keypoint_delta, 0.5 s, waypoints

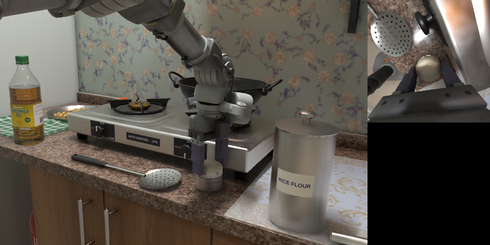R 66 305 743, 0 100 1, 78 -1 63, 61. Camera 1201, 0 26 96, 100 -2 0

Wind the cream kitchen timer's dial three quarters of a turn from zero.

R500515500496499525504500471
